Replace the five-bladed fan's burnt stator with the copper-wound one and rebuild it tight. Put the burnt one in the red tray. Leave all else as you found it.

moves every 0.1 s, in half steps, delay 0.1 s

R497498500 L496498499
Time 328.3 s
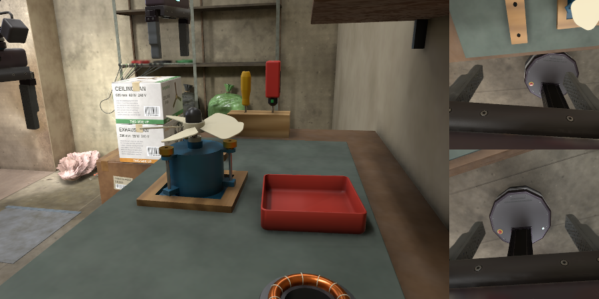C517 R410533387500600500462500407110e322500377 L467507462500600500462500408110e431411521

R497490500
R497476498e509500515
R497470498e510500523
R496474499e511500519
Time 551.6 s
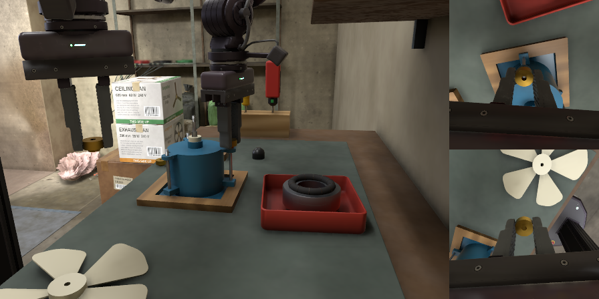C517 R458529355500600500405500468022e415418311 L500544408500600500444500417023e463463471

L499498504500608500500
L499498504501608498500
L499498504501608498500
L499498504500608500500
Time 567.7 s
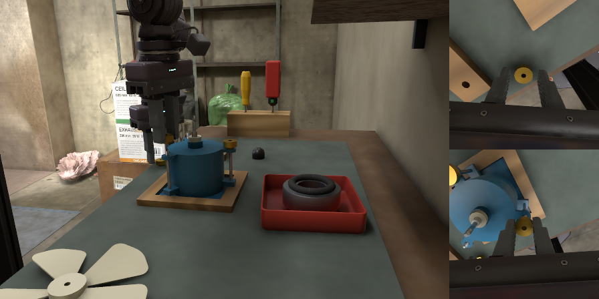C517 R472540399500600500445500417022e445426346 L459565449500600500421500438037e459461515

R498514499 L497504500
R497512500
R497510500 L497500500
R498506499
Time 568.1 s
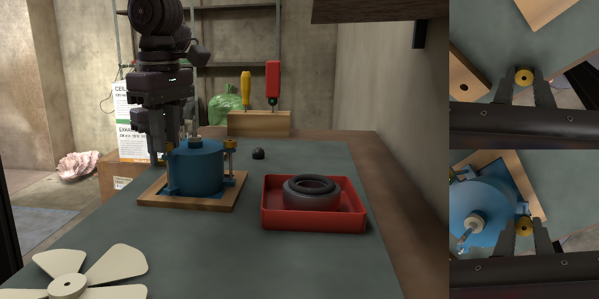C517 R472543399500600500445500417022e446428347 L459566449500600500421500438023e459461515

hold
hold
R498500499500524500500 L499480502500492500500
R498500499500550500500 L503458505500484500500
R498500499501578498500 L519440518500476500500
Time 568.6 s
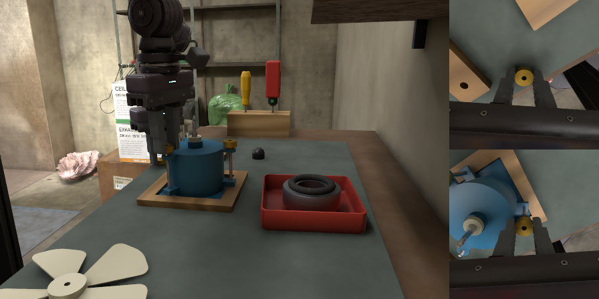C517 R472543399500600499435500424022e445429346 L459563449500600500424500435023e458459517

R498500499503598500500 L531430535500470500500
R498500499503608500500 L543426546500466500500
R498500499501610498500 L547428550500464500500
R500500500500610500500 L550430552500462500500
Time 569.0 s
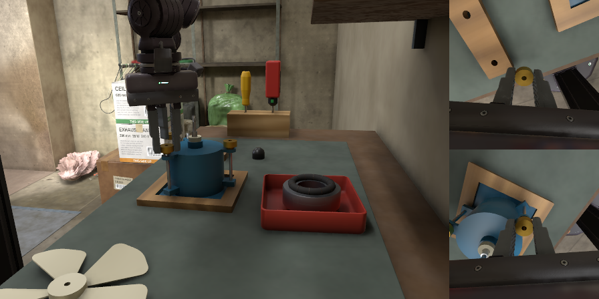C517 R472543399500600500401500488022e443436342 L468548457500600499442500419023e456451527

R500500500501608498500 L550432552502464501500e493454535
R500500500501610498500 L547438550502466501500e498444529
R500500500501610498500 L542446543500470500500e498446522
R500500500501608498500 L530460533500478500500e499456514
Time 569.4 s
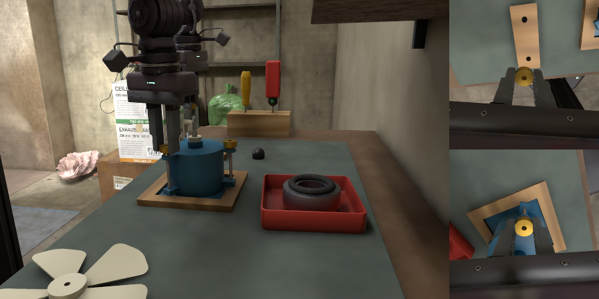C517 R472544399500600499425500566022e440443340 L479533469500600500466500406023e454439535

R501500498501608498500 L520472523501486498500
R501500498501608498500 L510486510501492498500
R501500498501610498500 L502494501
R501498498501610498500e498504499
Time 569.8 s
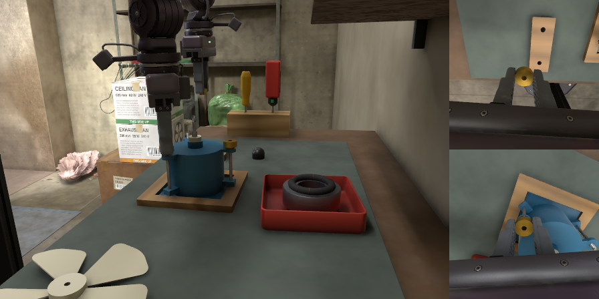C517 R472544399500600499486501599022e438448340 L483528473500600500475500403023e454436537

R501498498501610498500
R501498498501610498500e502496501
R501498498501610498500
R501498498501608498500e502496501
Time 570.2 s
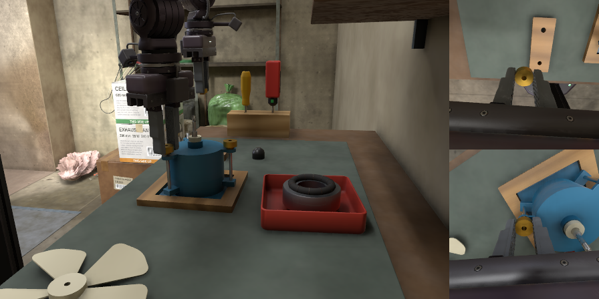C517 R472544399499600500573501569022e437450340 L483528473500600500475500403023e454436537

R500498497501608498500
R500498497500608497500e502498501
R500498497500610497500e502498501
R500498497501610498500e503496502
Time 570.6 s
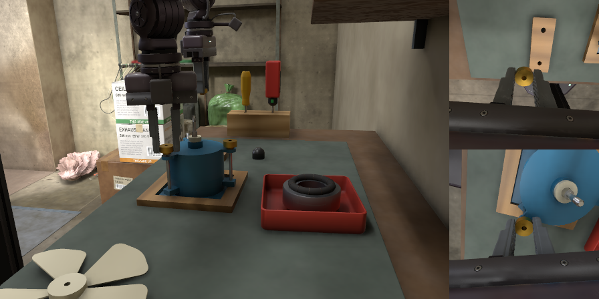C517 R472544399500600500600500493022e437450339 L483528473500600500475500403023e454436537

R500498497501608498500
R500498497501608498500e503498502
R500498497501608498500
R500498497500608500500e503496502
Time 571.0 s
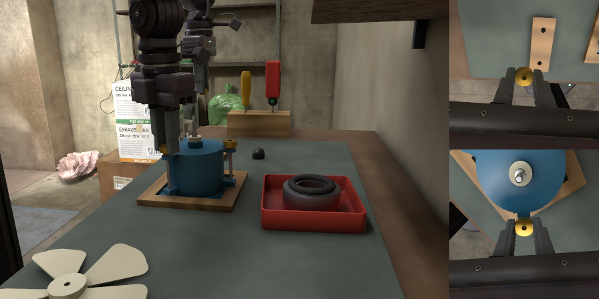C517 R472544399500600500562500421022e437450339 L483528473500600500475500403023e454436537

R500498497500604500500
R498498499501586498500e497508500
R498498499501562498511
R498498499500536500500
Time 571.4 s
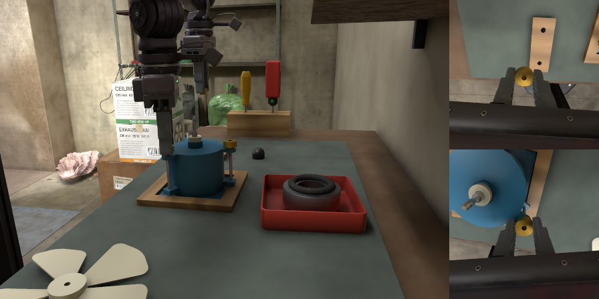C517 R472544399500600500496500400022e437451339 L483528473500600500475500403023e454436537

R498498499500518500500
hold
hold
hold
